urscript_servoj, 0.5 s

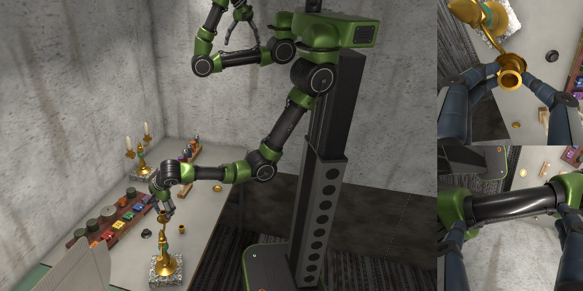R joints -3 76 131 -2 114 1, 269 -208 1615, 0 0 -100, 100 0 0, 126, tips 0 -75 146, 12 74 147, -12 74 147. L joints 11 21 81 30 -76 130, 636 280 1042, -1 1 -100, 79 -62 -2, 27, tips 0 23 144, 12 -22 146, -12 -21 146. Torso joints 830. Base. Camera 463 1181 1854, -5 -87 -49, -100 6 -1
servoj([-0.0489, 1.3190, 2.2822, -0.0340, 1.9854, 0.0241]) # right
rq_move(0) # right
set_thumb([0.000, -0.075, 0.146]) # right
set_index([0.012, 0.074, 0.147]) # right
set_middle([-0.012, 0.074, 0.147]) # right
servoj([0.1971, 0.3588, 1.4191, 0.5163, -1.3231, 2.2686]) # left
rq_move(200) # left
set_thumb([0.000, 0.023, 0.144]) # left
set_index([0.012, -0.022, 0.146]) # left
set_middle([-0.012, -0.021, 0.146]) # left
set_torso([0.830])
set_base([0.000, 0.000, 0.0000])

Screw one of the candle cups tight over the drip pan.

servoj([-0.0498, 1.3181, 2.2811, -0.0345, 1.9870, 0.0245]) # right
servoj([0.1865, 0.3394, 1.4483, 0.4618, -1.2594, 2.3948]) # left
rq_move(231) # left
set_thumb([0.000, 0.012, 0.141]) # left
set_index([0.012, -0.013, 0.143]) # left
set_middle([-0.012, -0.014, 0.144]) # left
set_base([0.000, 0.000, 0.0006])
